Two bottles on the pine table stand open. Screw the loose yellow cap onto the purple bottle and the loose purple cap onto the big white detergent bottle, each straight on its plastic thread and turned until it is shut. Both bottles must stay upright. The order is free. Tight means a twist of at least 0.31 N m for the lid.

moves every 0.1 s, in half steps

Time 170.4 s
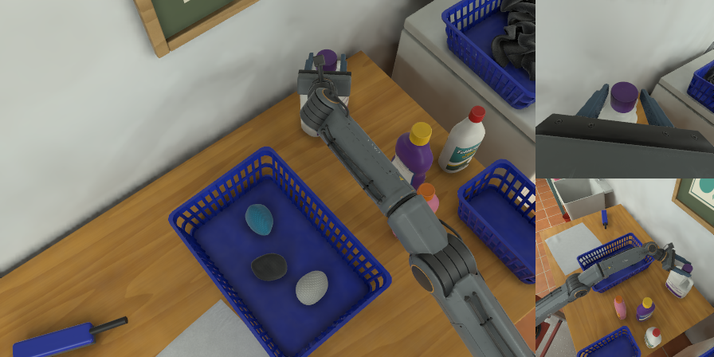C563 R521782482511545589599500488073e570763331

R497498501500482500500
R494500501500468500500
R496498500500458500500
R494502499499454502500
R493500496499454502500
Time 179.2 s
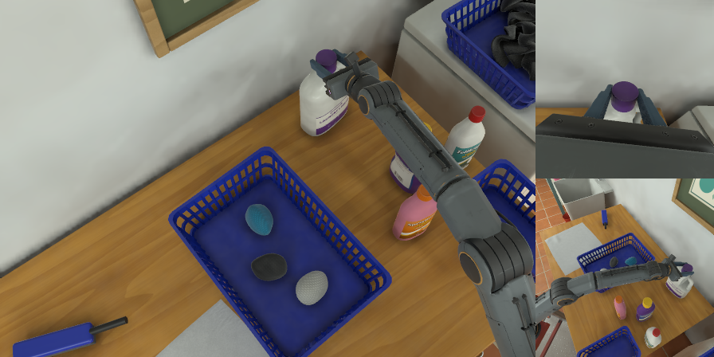C563 R518782482462544581591500542057e588741328

R504520500497526498500
R506520501497530501500
R508520503497538501500
R508518503497546501500
R508518503497548501500
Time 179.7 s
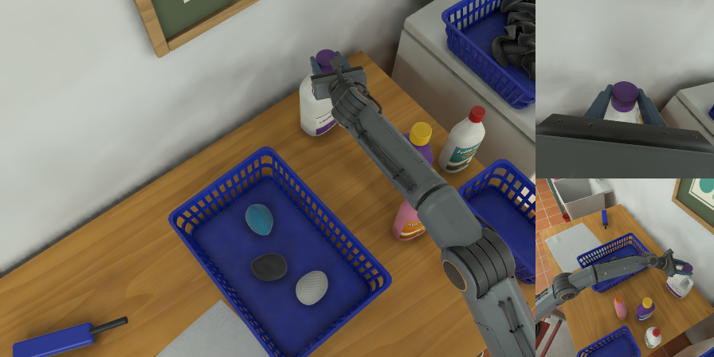C563 R519782482487544589599500514057e580746327

R509518501497546501500
R509514501497538501511
R507506500497522501500
R506500499497510501516
hold
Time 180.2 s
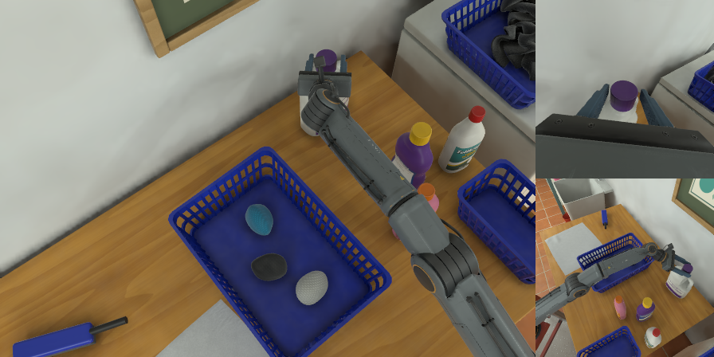C563 R521783482510545589599499489072e570762331

R497496501500496500500
R496500502500478500500
R494498501500464500500
R498498496499462502500
R495504497499464502500
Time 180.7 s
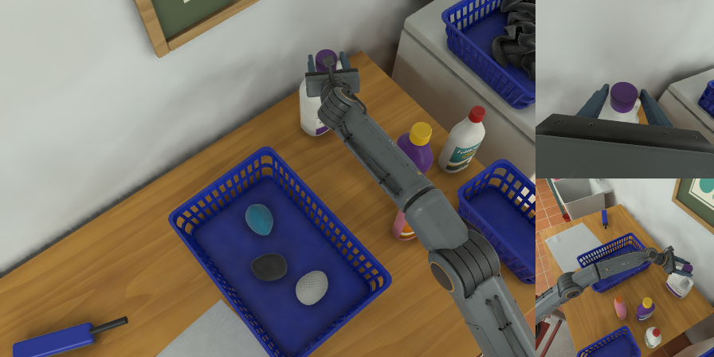C563 R520782482496545589600499505073e578749328

R495500497500466500500
R496500500500468500500
R497502498500470500500
R497498498500470500500
R497498498500470500500
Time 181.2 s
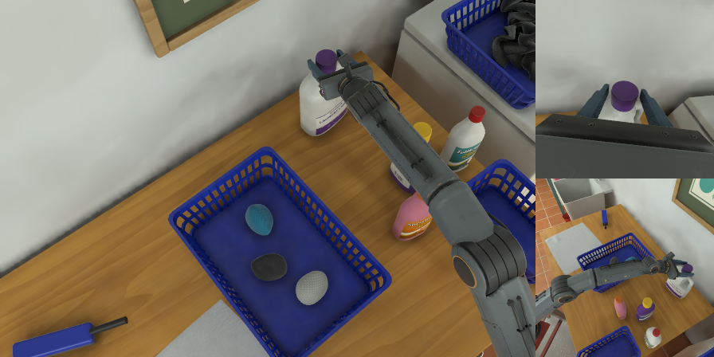C563 R519782482468545584593500536073e586742327

R497502498498470499500
R495500497500472500500
R492500497499472502500
R495498497499472502500
R495498497500470500500
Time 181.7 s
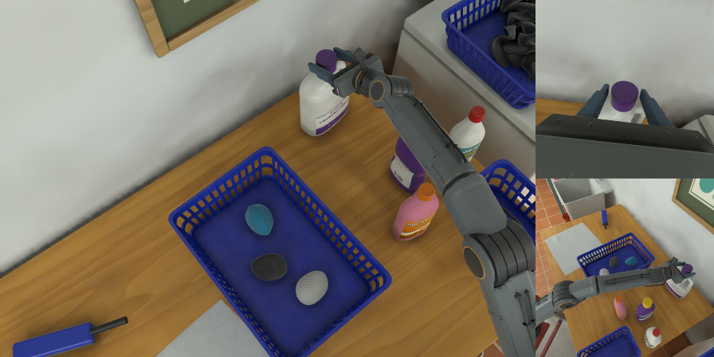C563 R518782482451545574583500555073e592744331

R495498497500464500500
R493500496500456500500
R498498496502466501500
R498498496502484501500
hold
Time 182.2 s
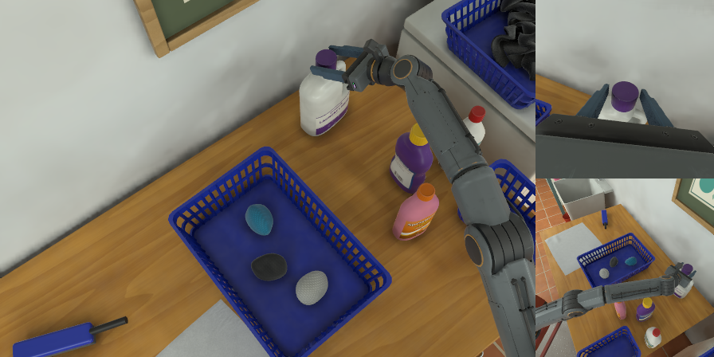C563 R517782481431545557564500577073e596754339

R500502500
R500500500500500500460
R500500500500500500460
R500500500500500500460
hold
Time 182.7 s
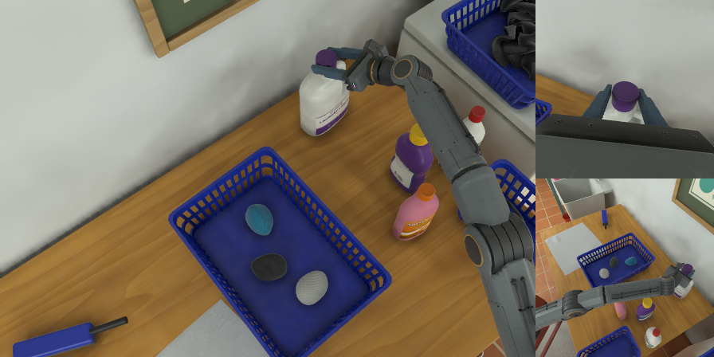C563 R517782481431545557563500577057e596754339

R500500500500500500460
R500500500500500500490
R500506500500500500490
R500512500500500500490
R500518500
R498524499
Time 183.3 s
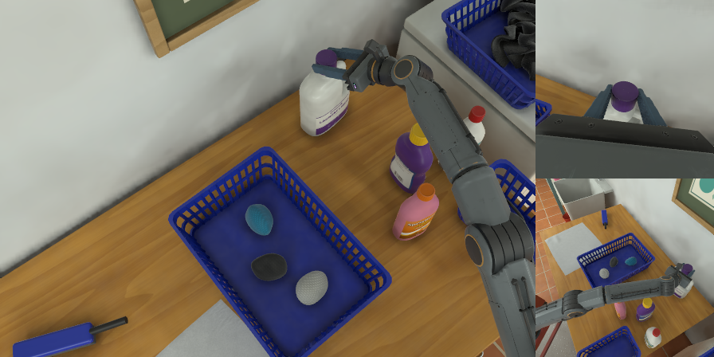C563 R517782481431544557563500577057e596754339

R498530499
R499534502
R498538503497498498500
R498540503
R497542501
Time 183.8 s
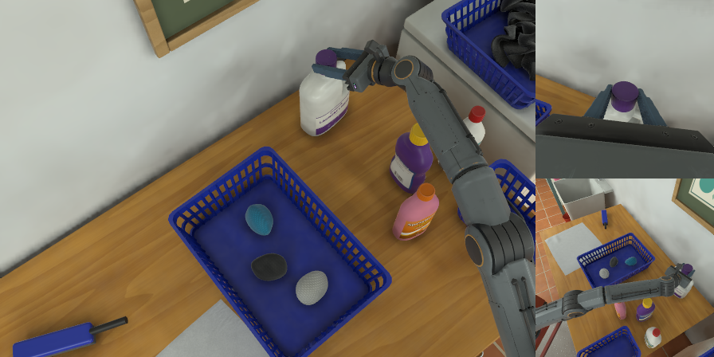C563 R517782481430544557563500577057e596755339

R498544499496500495500
R497544501
R498544503493510496500
R500546504493524496500
R501546506493534496500
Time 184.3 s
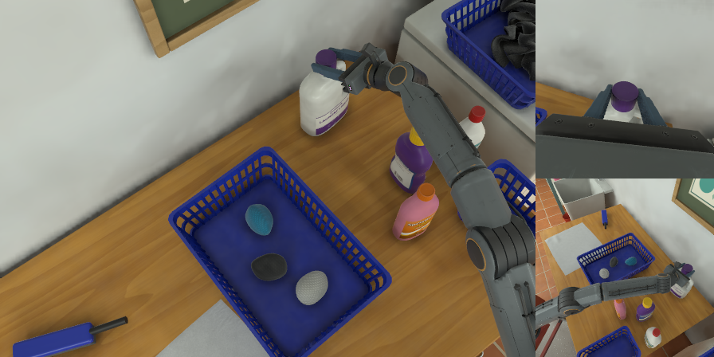C563 R517782481438544565572500569057e595750336

R501546506492536497500
R501548506492536497500
R503550507492536497500
R504550505492536497500
R502550504491536499500
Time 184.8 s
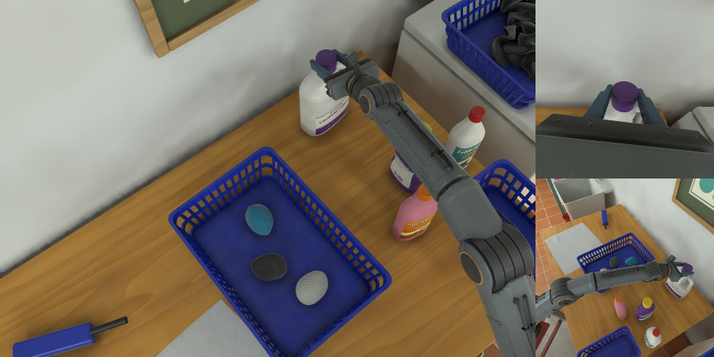C563 R518782482459544580589500545057e589742328

R504552505491536499500
R506552506491538499500
R507550504492536497500
R509550505492534497500
R510548504491532499500
